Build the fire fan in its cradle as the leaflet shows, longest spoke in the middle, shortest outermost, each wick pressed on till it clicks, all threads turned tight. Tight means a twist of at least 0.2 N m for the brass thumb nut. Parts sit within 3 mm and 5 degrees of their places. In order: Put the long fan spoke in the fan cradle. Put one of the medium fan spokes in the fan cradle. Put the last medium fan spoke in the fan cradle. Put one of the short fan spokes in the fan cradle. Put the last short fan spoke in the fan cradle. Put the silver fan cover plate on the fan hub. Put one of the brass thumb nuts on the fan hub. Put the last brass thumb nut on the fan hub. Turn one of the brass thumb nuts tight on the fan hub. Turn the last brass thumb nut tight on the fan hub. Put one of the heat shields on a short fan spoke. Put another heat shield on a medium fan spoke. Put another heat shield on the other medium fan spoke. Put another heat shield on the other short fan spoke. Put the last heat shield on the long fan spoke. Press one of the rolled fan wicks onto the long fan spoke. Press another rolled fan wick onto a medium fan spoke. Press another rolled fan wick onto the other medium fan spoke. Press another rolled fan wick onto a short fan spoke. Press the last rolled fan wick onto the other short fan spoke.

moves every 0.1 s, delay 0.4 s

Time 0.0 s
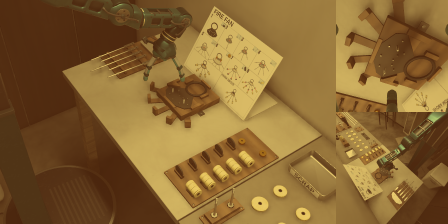C546 R495796599500600500588500548148t500416653i573542653m427542653e455713582

hold
R500501504500501498500t500506500i495497500m505497500
R500503511500502496500t500512500i490494500m510494500
R497506524499504492500t500511500i490494500m510494500
R494508538498507487500t500509500i491495500m509495500
R486508551499510484500t500506500i491495500m509495500
R480505560501513482500t500505500i491495500m509495500
R472504561503515483500t500505500i491495500m509495500
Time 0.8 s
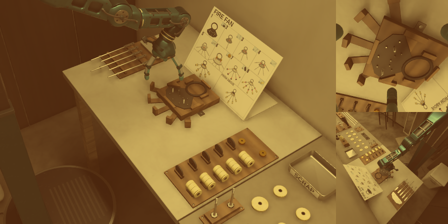C546 R496797603506600500589495545131t500426653i564537653m436537653e453715584

R466503558505516485500t500507500i491495500m509495500
R459503553506517487500t500508500i491495500m510494500
R454503549508517489500t500508500i490494500m510494500
R449503544509517493500t500508500i490494500m510494500
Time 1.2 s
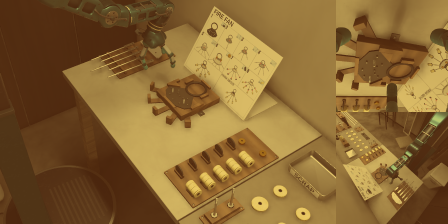C546 R489799626529596496592474530110t500433653i554531653m446531653e439723593

R444502539509517495500t500508500i490494500m510494500
R441502533509516498500t500508500i490494500m510494500
R439503527509516500500t500508500i489494500m511494500
R438502522509515503500t500511500i489494500m511494500
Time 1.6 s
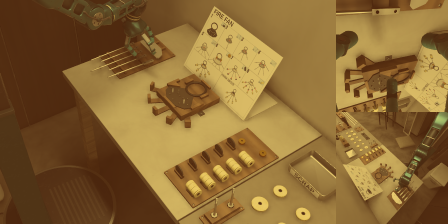C546 R468800649543590496590457500084t500444653i541524653m459524653e423730597

R436502518509515504500t500512500i489493500m511493500
R435502514508514506500t500512500i489493500m511493500
R434502510507514508500t500513499i489494499m511494499
R435501505506513510500t500513499i494497499m506497499
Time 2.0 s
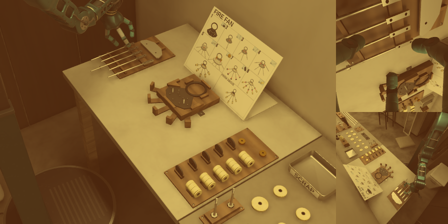C546 R446801659543590497588458478061t500454653i531518653m470517653e410736597

R436500498505511512500t500513500i495497500m504497500
R438499494504510513500t500512500m502499500
R440499493503510512500t500503498i492496497m508496497
R443499493502509512500t500513494i480489489m520489489
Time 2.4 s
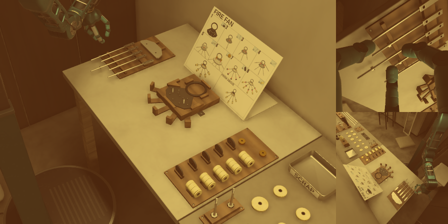C546 R415802664531595499585472455030t500472652i518511652m482510652e400740593

R445500494502509512500t500503499i497498498m503498498
R449502494501509511500t500510498i492496496m508496496
R452503495501508510500t500512495i488493492m512493492
R462507496501506508500t500496503i508505504m492505504
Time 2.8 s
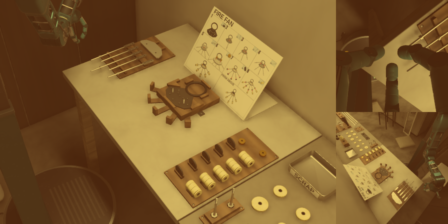C546 R393801662516599499582486444013t500480650i510506650m489506650e393744586

R476513497501504505500
R489514498500502503500
hold
R500501500t500499500
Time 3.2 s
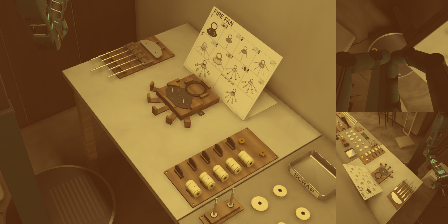C546 R373803660503600500576498435000t500490648i506504648m493504648e389745582

hold
hold
R500500500 B501500497
B502500490
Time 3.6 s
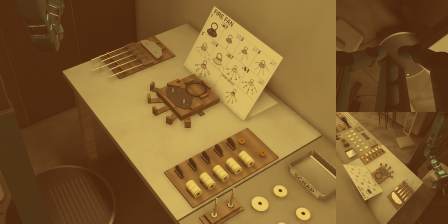C546 R370806659500600500575500434020t500481653i516509652m484509652e388746582

B504500478
B506500467
R502500500 B509500456
B511499447
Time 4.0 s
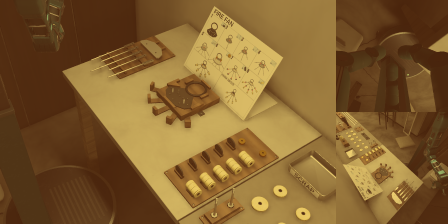C546 R371806659500600500574500433020t500481652i516509652m484509652e389746582

R502500500 B513499438
B514499432
B515499426
B516499421
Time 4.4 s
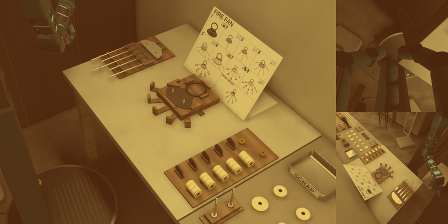C546 R388806660500600500566500425020t500481652i516509652m484509652e396746581

B517499418
B517499416
R501500499 B517499415
B517499417
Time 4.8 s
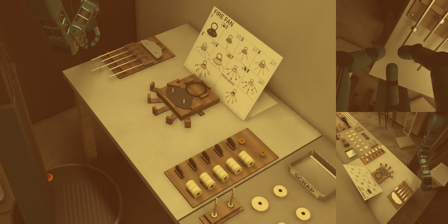C546 R418806657500600500549500413020t500481652i516509652m484509652e409746578

B516499420
B515499424
B514499429
B513499437
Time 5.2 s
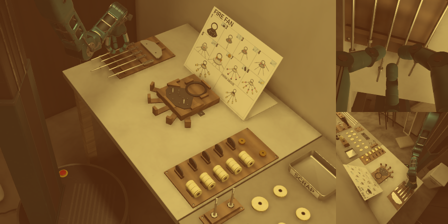C546 R450807646500600500527500404020t500481652i516509652m484509652e423746571

B511499445
R499500501 B510499455
B508499465
B505500476
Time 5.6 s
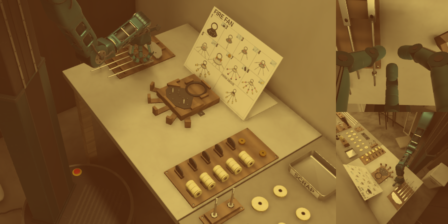C546 R477807628500600500505500400020t500481652i516509652m484509652e433746562

B502500487
R498499501 B501500499
B503500512
B507500526
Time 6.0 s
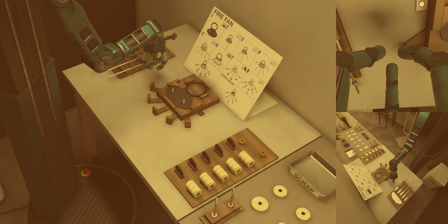C546 R487807620500600500496500400020t500481652i516509652m484509652e438746557

B511500539
R501501501 B514500551
B516501562
R500500501 B519501571
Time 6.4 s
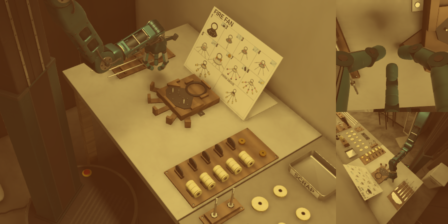C546 R485806623500600500499500400020t500481652i516509652m484509652e439746557

B521501576
B522501580
B522501582
R500500500 B522502582
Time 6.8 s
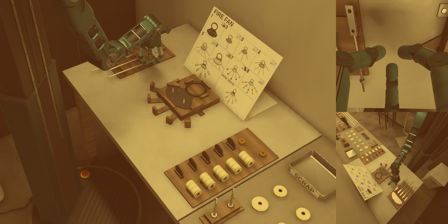C546 R476806635500600500517500401020t500481652i516509652m484509652e442746562

B521501579
B519501573
B517501564
B515501555
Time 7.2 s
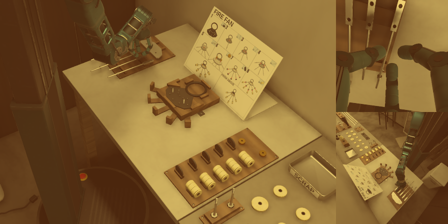C546 R464806646500600500537500407020t500481652i516509652m484509652e446746569

B511501542
R501500499 B508500529
B504500514
R501500499
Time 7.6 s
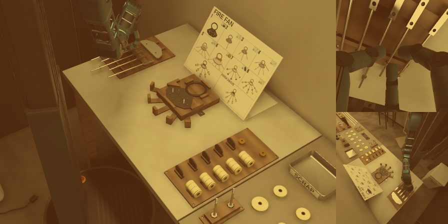C546 R451806655500600500553500415020t500481652i516509652m484509652e447746575

hold
hold
hold
R501502500 B500500500
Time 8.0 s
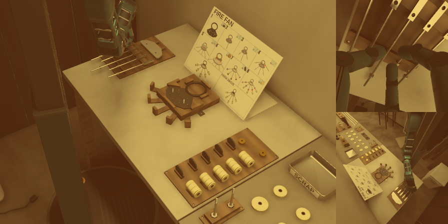C546 R447807657500600500558500419020t500481652i516509652m484509652e447746577

R502509499
R504517498500501500500
R505523497
R506525497500502500500
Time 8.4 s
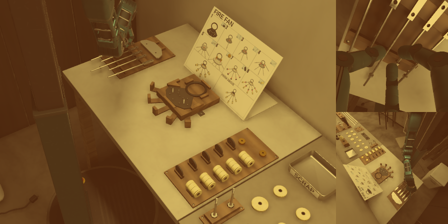C546 R447807657500600500558500418020t500481652i516509652m484509652e447746577

R505524498
R503521498
R501517499
R500514501
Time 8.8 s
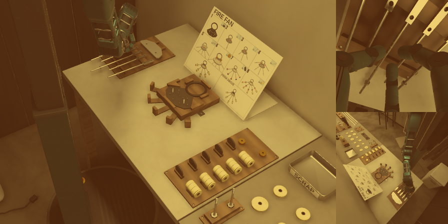C546 R449815656500600500557500418020t500481652i516509652m484509652e448745577

R499508501
hold
hold
hold
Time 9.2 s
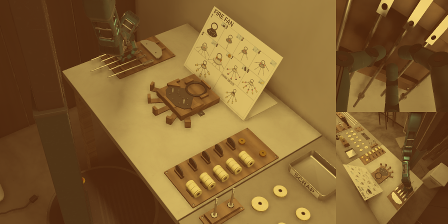C546 R450823655500600500556500417020t500481652i516509652m484509652e449745579

Rt500503501i497499500m503499500
hold
hold
Rt500504500i498499500m502499500
Rt500505499i498499500m502499500
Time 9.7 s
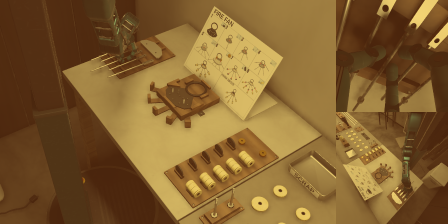C546 R449824655500600500556500417020t500482653i516509652m484509652e448745579

Rt500505499
Rt500505499
Rt500506499
Ri498499499m502499500
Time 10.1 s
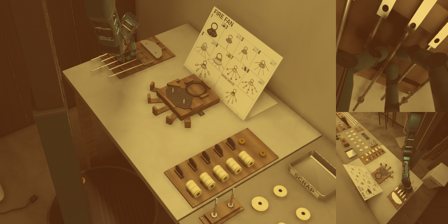C546 R449824655500600500556500417012t500487653i513508653m487508652e448745579

Rt500507497i497498499
Rt500508496i496498499m503498500
hold
R501498500t500507496m504498499
R501487500
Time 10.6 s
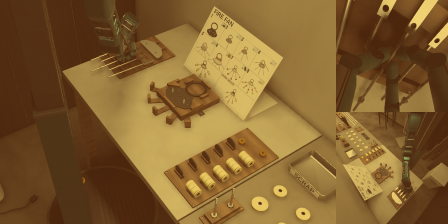C546 R449824655500600500556500417011t500488654i513507653m487507653e448745579

R502474498
R508468486
R516471471
R524480457
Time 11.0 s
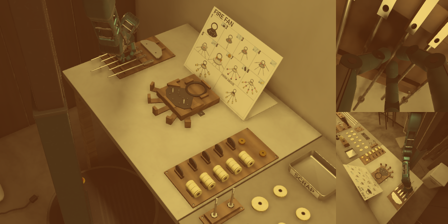C546 R450822655500600500556500417010t500489653i513507653m487507654e448745578

R529488449
R532495443
R534498442
R535500440
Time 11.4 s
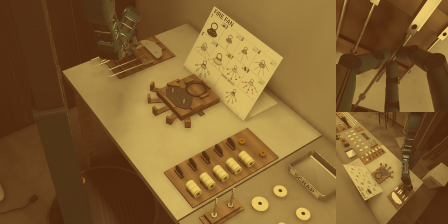C546 R454811648500600500556500417010t500489653i513507653m487507654e448749567

R535501440
R534502440
R534502440
R533502443
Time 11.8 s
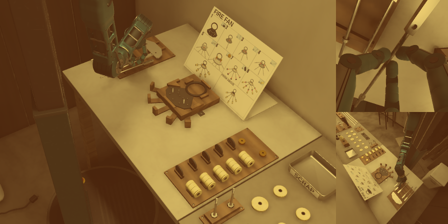C546 R469809622500600501556501417010t500489653i513507653m487507654e444751550

R531502446
R529504450
R526506455
R519512468
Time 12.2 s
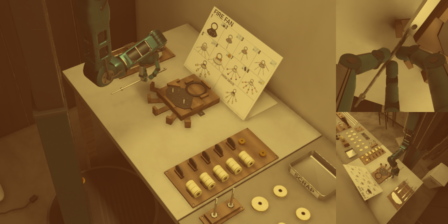C546 R481809600500600501556501417010t500489653i513507653m487507654e438751545

R511516481499500500500
R505512492
hold
hold
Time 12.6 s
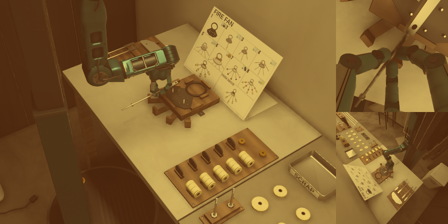C546 R492812580500600501556501417010t500489653i513507653m487507654e439751547

R500500500
R500500499499500499500
R500500500496500498500
R500499501493501497500
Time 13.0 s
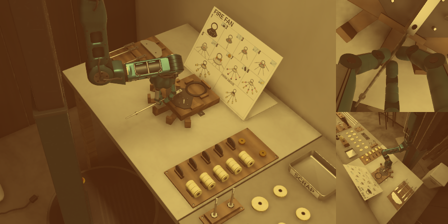C546 R494815578500600500556501417010t500489653i513507653m487507654e440751547

R500498502490501496500
R499498502488501496500
R499498501490500496500
R500498501493500497500
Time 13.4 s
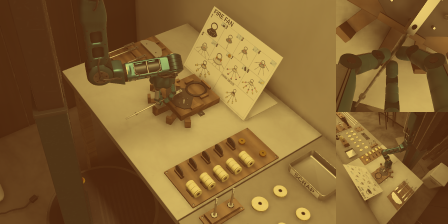C546 R494815577502600497556496417010t500489653i513507653m487507654e439751547

hold
hold
hold
R499504500499500500500
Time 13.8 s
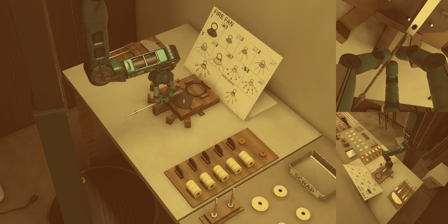C546 R494814578507598481554480418010t500489653i513507653m487507654e439751546

R499508500498500500500
R499509501
R500507501
R500505500
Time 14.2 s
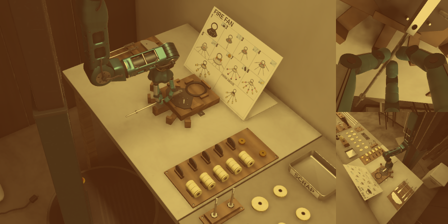C546 R493815577507598479554479419010t500489653i513507653m487507654e439751546

R500505500
R500505500
R500504500
R500503500
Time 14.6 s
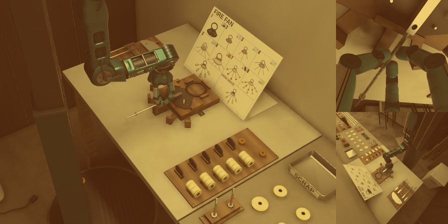C546 R493818578508597479554478419010t500489653i513507653m487507654e440751546

hold
hold
hold
Rt500497500i503501500m497501500
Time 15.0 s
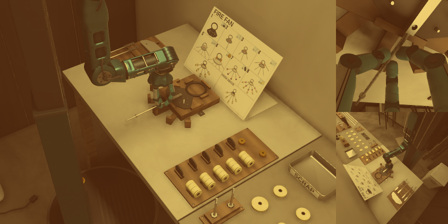C546 R493820578508597479554478419010t500489653i513507653m487507654e440751547

hold
Rt500497500
Rt500497500i503501500m497501500
Rt500497500i503502500m497502500
Rt500497500
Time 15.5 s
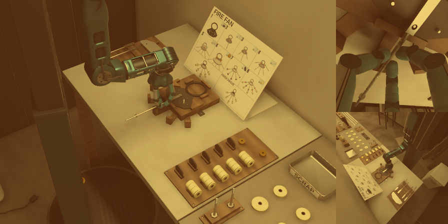C546 R493820578508597479554478419014t500486653i514508653m486508654e440751547

Rt500497500i502501500m497501500
Rt500497499i502501499
Rm498501499
hold
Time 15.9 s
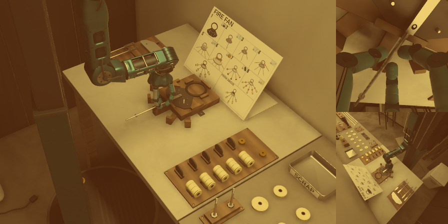C546 R493820578508597479554478419020t500484653i517510653m484510654e440751547

Rm500500499
hold
R500499500t500501500i498499500m503498499
R500496501t500502500i497498499m504498499
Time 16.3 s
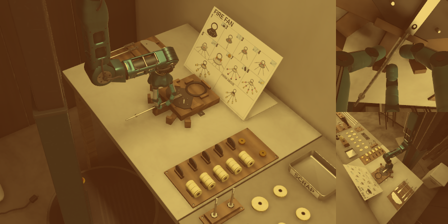C546 R493820578508597479554478419025t500480652i519511652m481511653e440751547

R499492502t500505498i493496497m508496497
R497484506t500499500i500500501m501500500
R493478513t500502499i497498499m503498499
R485481526t500498502i502501502m497502502
R477488539501500501500t500499501
